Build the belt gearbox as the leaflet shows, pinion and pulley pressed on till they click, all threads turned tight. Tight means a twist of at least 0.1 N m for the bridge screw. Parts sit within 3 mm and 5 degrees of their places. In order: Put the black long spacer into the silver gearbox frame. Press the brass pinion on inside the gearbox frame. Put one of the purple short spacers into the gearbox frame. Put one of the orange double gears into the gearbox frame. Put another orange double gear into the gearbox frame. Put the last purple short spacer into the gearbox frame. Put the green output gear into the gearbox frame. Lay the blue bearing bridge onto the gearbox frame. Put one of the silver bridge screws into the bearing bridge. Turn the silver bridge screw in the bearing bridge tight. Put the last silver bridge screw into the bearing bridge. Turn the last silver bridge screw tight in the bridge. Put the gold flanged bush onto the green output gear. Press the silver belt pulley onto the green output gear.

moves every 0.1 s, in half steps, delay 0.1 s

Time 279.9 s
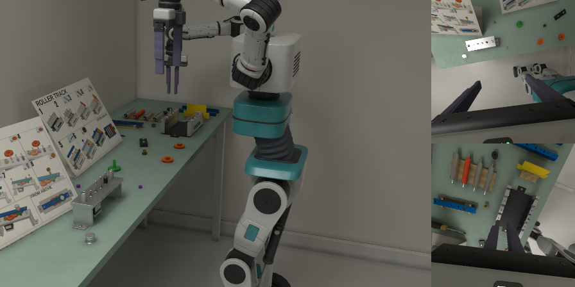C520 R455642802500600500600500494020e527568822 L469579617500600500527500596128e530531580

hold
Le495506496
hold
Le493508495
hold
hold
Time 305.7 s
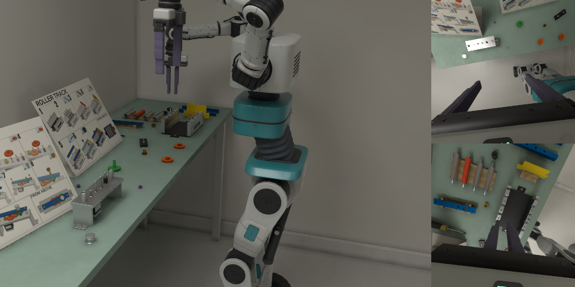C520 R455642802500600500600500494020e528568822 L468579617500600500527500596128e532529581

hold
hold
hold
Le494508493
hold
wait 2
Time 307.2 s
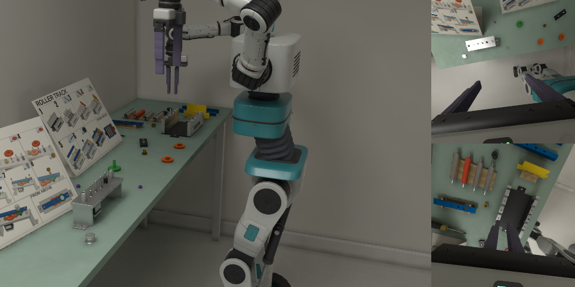C520 R455642802500600500600500494020e527568822 L469579618500600500527500596128e530531580

hold
Le494508493
hold
hold
hold
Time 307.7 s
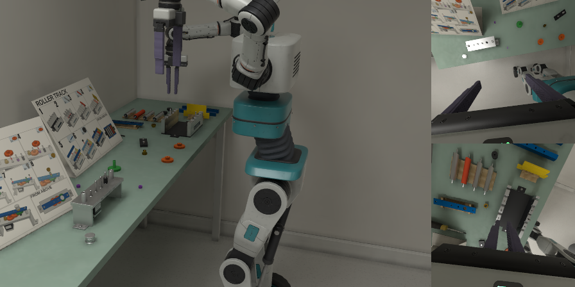C520 R455642802500600500600500494020e528568822 L468579618500600500527500596128e529533579

hold
Le495504496
hold
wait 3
Le495506496
hold
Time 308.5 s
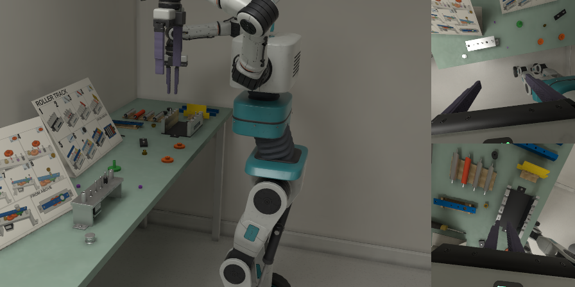C520 R455642802500600500600500494020e527568822 L469579618500600500527500596128e529533578

hold
hold
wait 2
Le516480515
Le527468525
Le522476521
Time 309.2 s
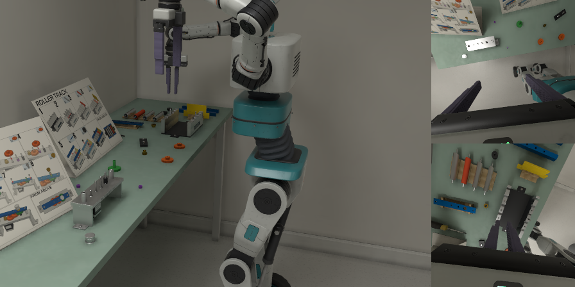C520 R455642802500600500600500494020e527568822 L468579617500600500527500596128e529532579

hold
hold
hold
hold
Le495506496
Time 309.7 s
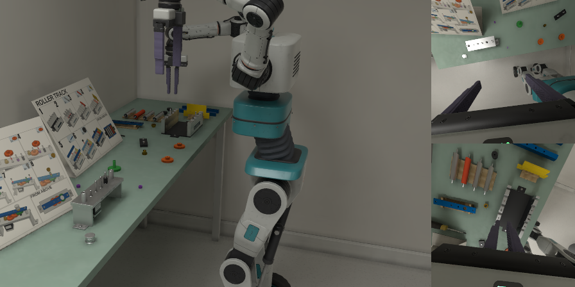C520 R455642802500600500600500494020e527568822 L468579617500600500527500596128e532529581

hold
hold
hold
hold
Le494506493
hold
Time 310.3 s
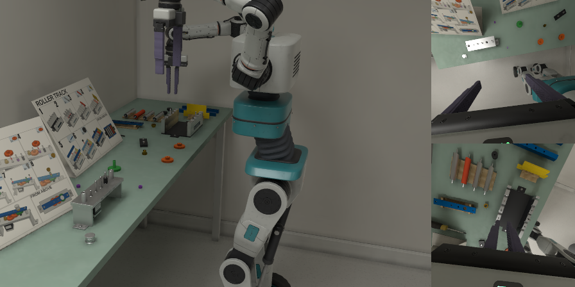C520 R455642802500600500600500494020e528568822 L468579618500600500527500596128e531530581

Le492508493
hold
hold
hold
hold
Le495506496
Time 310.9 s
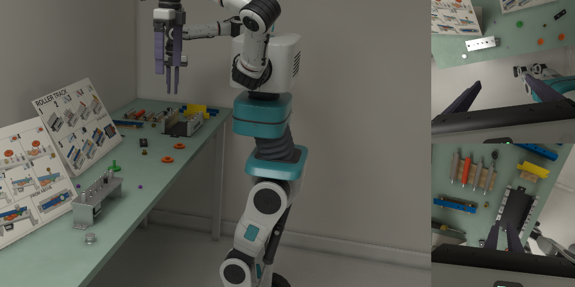C520 R455642802500600500600500494020e527568822 L469579618500600500527500596128e530532579

hold
hold
hold
hold
Le493506495
hold
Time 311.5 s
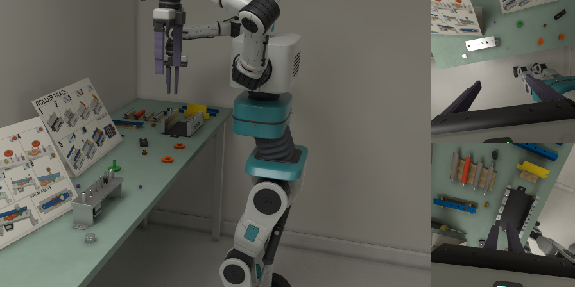C520 R455642802500600500600500494020e528568822 L469579618500600500527500596128e529532579

hold
hold
hold
Le495506496
hold
hold
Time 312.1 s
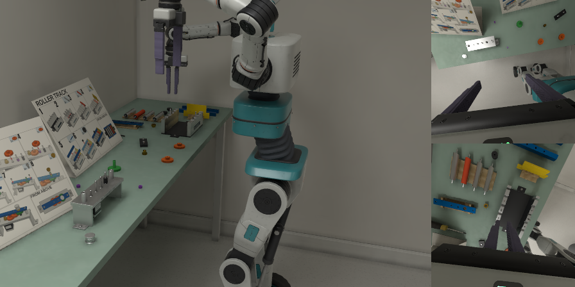C520 R455643802500600500600500494020e528568822 L469579618500600500527500596128e528534578

hold
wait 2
Le514482514
Le525470525
Le522476521
hold
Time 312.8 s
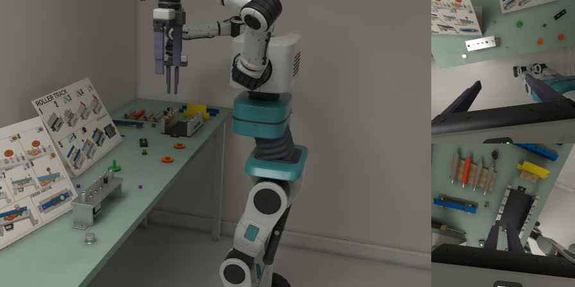C520 R455642802500600500600500494020e527568822 L468579618500600500527500596128e531530580

hold
hold
hold
Le496504494
hold
hold
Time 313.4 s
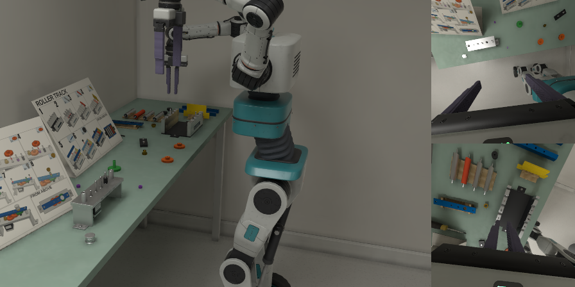C520 R455642802500600500600500494020e527568822 L469578618500600500527500596128e532530581

hold
hold
Le495508496
hold
Le492508493
hold
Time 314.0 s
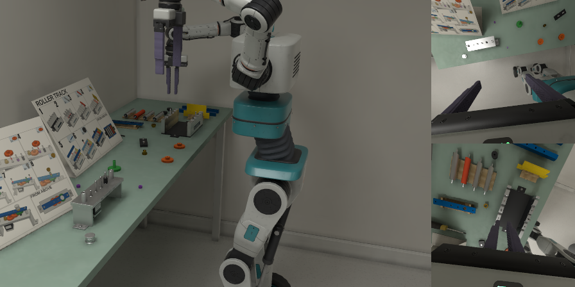C520 R455643802500600500600500494020e528569822 L468579618500600500527500596128e531531580

hold
hold
hold
hold
Le494508493
hold
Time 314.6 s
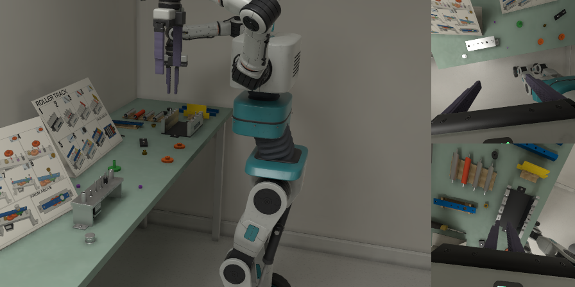C520 R455642802500600500600500494020e527568822 L469579618500600500527500596128e530532579

hold
hold
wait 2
Le494508493
hold
hold
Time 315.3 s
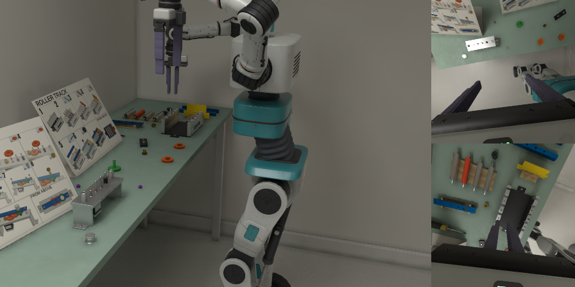C520 R455642802500600500600500494020e527568822 L469579618500600500527500596128e529533578

hold
hold
hold
Le495506496
hold
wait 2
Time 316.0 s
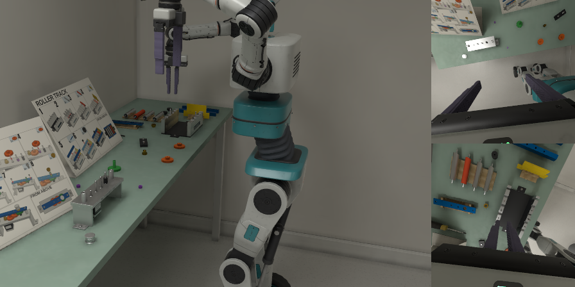C520 R455642802500600500600500494020e528568822 L468579618500600500527500596128e528534577

hold
Le508488507
Le520474521
Le525472525
hold
hold
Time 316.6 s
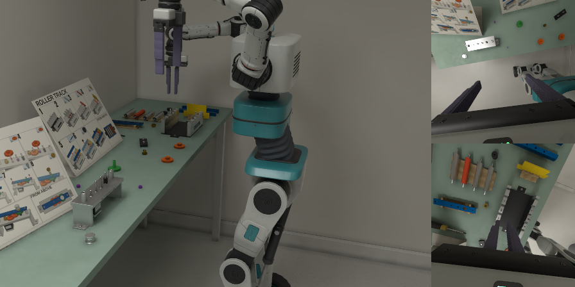C520 R455643802500600500600500494020e527568822 L469579618500600500527500596128e531530581

hold
hold
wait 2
Le496506494
hold
hold
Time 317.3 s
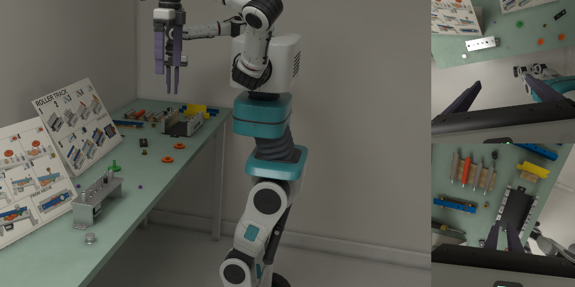C520 R455642802500600500600500494020e527568822 L468579618500600500527500596128e531530581

hold
hold
Le494506493
hold
hold
hold
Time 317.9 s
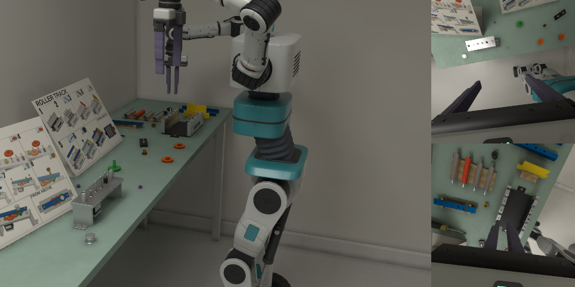C520 R455642802500600500600500494020e527568822 L469579617500600500527500596128e530531580

hold
Le495506496
hold
hold
Le495504496
hold
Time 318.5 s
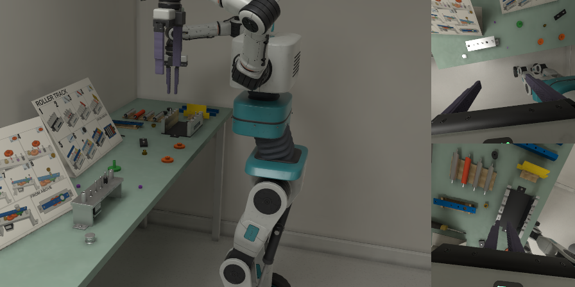C520 R455642802500600500600500494020e527568822 L468579617500600500527500596128e530532579

hold
hold
hold
Le495506496
hold
hold
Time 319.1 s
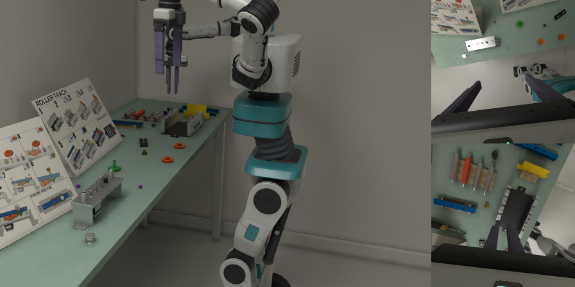C520 R455643802500600500600500494020e527568822 L469579618500600500527500596128e529533578

hold
hold
hold
Le493508495
hold
hold
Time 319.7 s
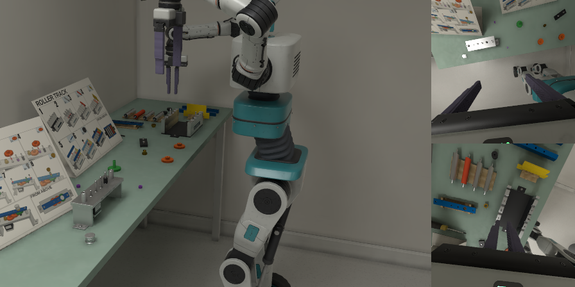C520 R455643802500600500600500494020e528568822 L469579618500600500527500596128e528534578

hold
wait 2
Le515482512
Le527468525
Le523474524
hold
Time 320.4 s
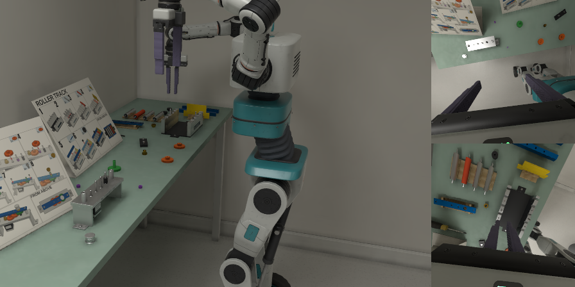C520 R455642802500600500600500494020e527568822 L468579617500600500527500596128e531531580

hold
hold
hold
hold
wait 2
Le494508493
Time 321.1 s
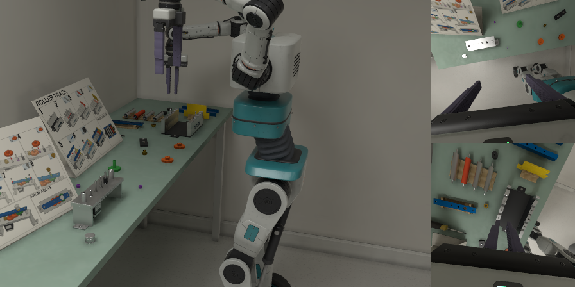C520 R455642802500600500600500494020e528568822 L468579618500600500527500596128e532529581

hold
hold
hold
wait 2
Le494506493
hold
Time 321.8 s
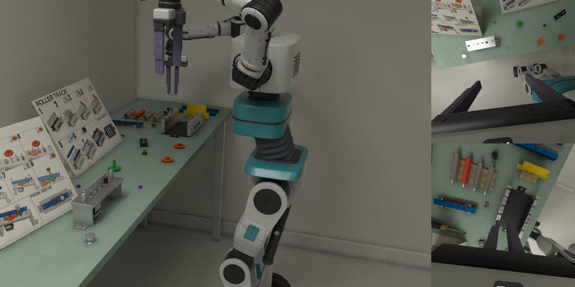C520 R455642802500600500600500494020e528568822 L468579618500600500527500596128e531530581

hold
hold
hold
Le495506496
hold
Le494506493
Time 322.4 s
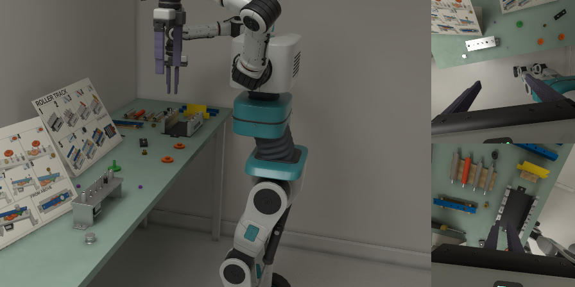C520 R455643802500600500600500494020e528568822 L469579618500600500527500596128e530532579

hold
hold
hold
hold
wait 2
Le493508495
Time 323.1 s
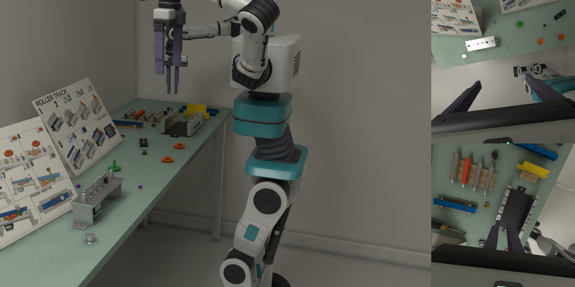C520 R455642802500600500600500494020e527568822 L468579618500600500527500596128e529533579

hold
hold
hold
hold
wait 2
Le493506495
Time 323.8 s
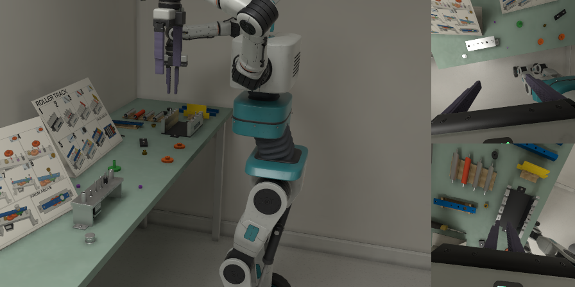C520 R455642802500600500600500494020e528568822 L468579618500600500527500596128e528534578

hold
hold
hold
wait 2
Le515484512
Le527470525
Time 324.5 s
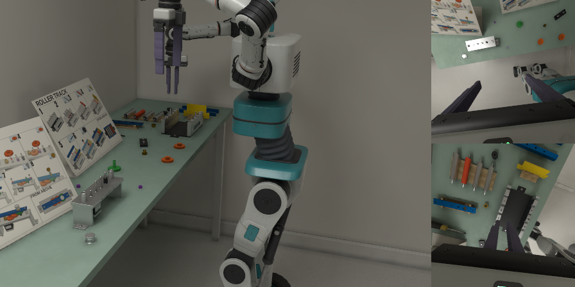C520 R455642802500600500600500494020e528568822 L468579618500600500527500596128e528534577

Le525472525
hold
hold
hold
hold
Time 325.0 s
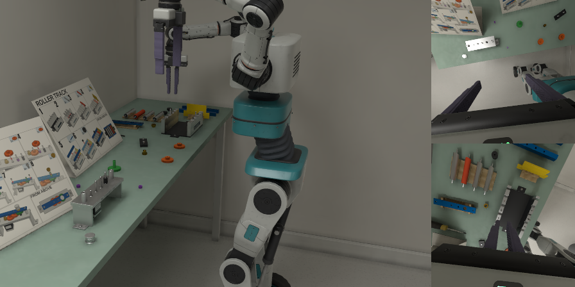C520 R455642802500600500600500494020e528568822 L468579617500600500527500596128e532529581

hold
hold
hold
Le494508493
hold
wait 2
